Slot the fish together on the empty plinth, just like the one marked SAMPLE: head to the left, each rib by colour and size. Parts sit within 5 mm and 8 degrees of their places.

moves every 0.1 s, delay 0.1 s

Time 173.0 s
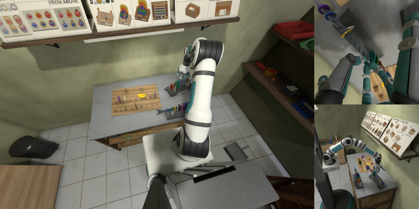C559 R553679426498600497407497462013t500485647i613463629m509512646r492512647l387463629e545561342 E486559

R453499473500503500500
R453499473500504500500
R453499473500504500500
R453499473500503500500
R453500474500503500500
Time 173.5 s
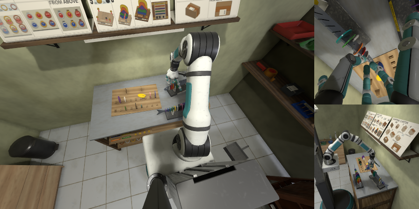C559 R526678412499600498405499468013t500485647i613463629m509512646r492512647l387463629e533551334 E486559

R454501473500504500500
R454502473500504501500
R453503473500503501500
R454503474500503500500
R454505474500504500500
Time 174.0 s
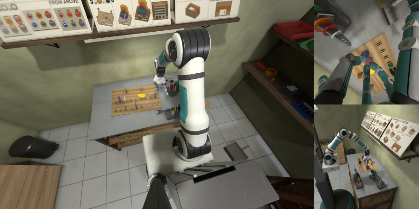C559 R500680397500600499403499475013t500485647i613463629m509512646r492512647l387463629e522547327 E486559

R454506474501504500500
R454507473501503500500
R455510473500503501500
R456514474500502501500
R460518477
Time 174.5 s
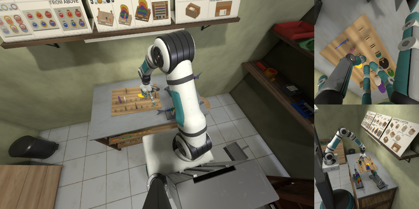C559 R474686383500600500402500481013t500485647i613463629m509512646r492512647l387463629e510548323 E486559

R466522480
R475523486
R487522492
R496515496
R500506498
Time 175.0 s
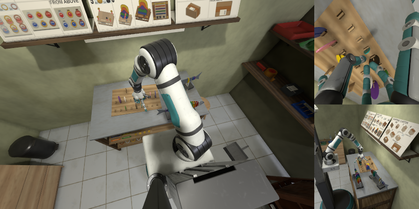C559 R463698376500600500402500481013t500485647i613463629m509512646r492512647l387463629e501555325 E486559

hold
hold
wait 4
R502499500
R503499500
hold
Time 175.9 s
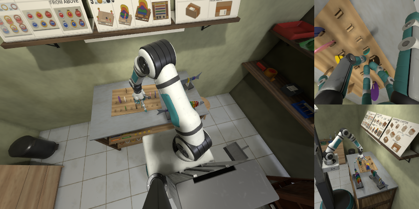C559 R463698377500600500402500481013t500485647i613463629m509512646r492512647l387463629e501555326 E486559

hold
hold
R501511499
R501523499
R501525500
R501520500
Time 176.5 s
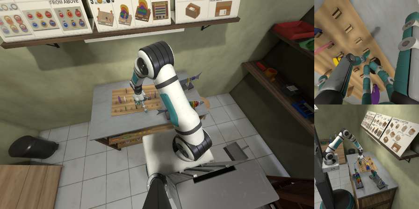C559 R463705377500600500402500481013t500485647i613463629m509512646r492512647l387463629e498560329 E486559

R502514499
R501508499
R501503499
hold
hold
